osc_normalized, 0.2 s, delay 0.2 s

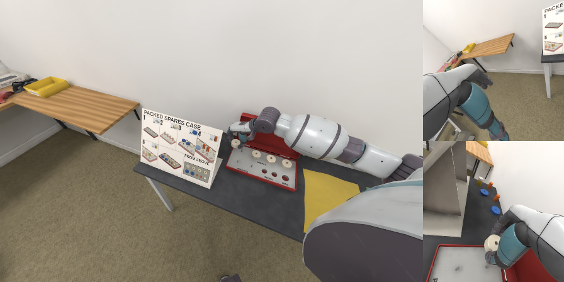R 601 -351 885, 0 1 -100, 94 34 0, 40, tips 22 29 153, 30 89 154, 5 90 154. L 421 550 1114, 0 0 -100, -100 0 0, 119, tips 21 13 152, 30 -130 154, 6 -130 154. Base. Head -22 48. Camera 163 -30 1485, 62 -25 -74, -38 -93 0

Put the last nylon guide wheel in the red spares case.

[-0.048, -0.052, -0.005, 0.004, -0.006, -0.083, 0.57, 0.000, 0.000, 0.000, 0.000, 0.000, 0.000, 0.000, 0.000, 0.000, 0.000, 0.000, 0.000, 0.000, 0.000, 0.000, -1.00, 0.000, 0.000, 0.000, 0.000, 0.000, 0.000, 0.000, 0.000, 0.000, 0.000, 0.000, 0.000, 0.000, 0.000]
